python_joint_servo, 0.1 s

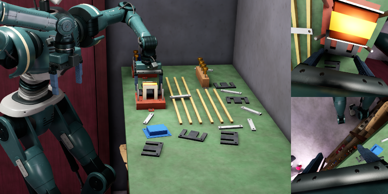R joints -20 133 43 134 -51 73 -118, 291 -198 1051, 0 0 -100, 0 100 0, 110. L joints 92 96 -111 134 -104 77 -15, 273 367 845, 0 0 -100, -82 -57 0, 96. Torso joints 358. Base. Camera 1258 -1295 1623, -47 79 -39, 86 52 0
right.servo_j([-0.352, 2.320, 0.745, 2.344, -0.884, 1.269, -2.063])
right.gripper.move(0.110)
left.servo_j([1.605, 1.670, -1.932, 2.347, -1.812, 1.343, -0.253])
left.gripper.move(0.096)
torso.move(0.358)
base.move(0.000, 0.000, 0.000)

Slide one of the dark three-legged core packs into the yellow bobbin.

left.servo_j([1.604, 1.650, -1.929, 2.348, -1.808, 1.343, -0.232])
left.gripper.move(0.082)
